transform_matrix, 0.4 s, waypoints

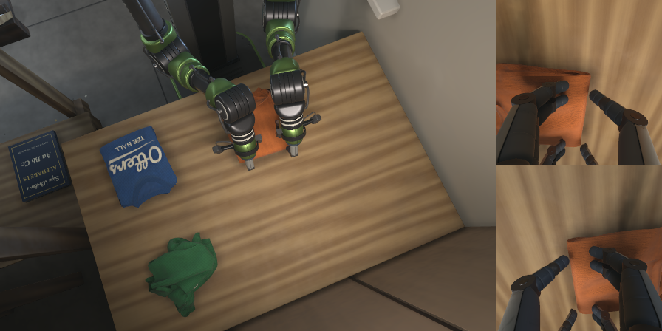R 540 -111 48, -1 0 -100, -99 13 0, 30, tips 0 -24 145, 12 23 146, -12 23 146. L 558 18 48, 0 0 -100, 99 -13 0, 30, tips 0 24 145, 12 -23 147, -12 -23 146. Base. Camera 744 -194 973, -18 8 -98, 43 90 0
right matrix: -0.128 -0.992 -0.005 0.540 -0.992 0.128 -0.002 -0.111 0.003 0.005 -1.000 0.048; gripper: 0.030; thumb: 0.000 -0.024 0.145; index: 0.012 0.023 0.146; middle: -0.012 0.023 0.146
left matrix: 0.129 0.992 0.000 0.558 0.992 -0.129 0.001 0.018 0.001 0.000 -1.000 0.048; gripper: 0.030; thumb: 0.000 0.024 0.145; index: 0.012 -0.023 0.147; middle: -0.012 -0.023 0.146
base: 0.000 0.000 0.000

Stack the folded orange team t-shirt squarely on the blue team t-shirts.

right matrix: -0.128 -0.992 0.001 0.542 -0.992 0.128 -0.001 -0.109 0.000 -0.001 -1.000 0.030; index: 0.012 0.024 0.146
left matrix: 0.128 0.992 0.002 0.559 0.992 -0.128 0.000 0.018 0.000 0.002 -1.000 0.030; gripper: 0.031; index: 0.012 -0.024 0.147
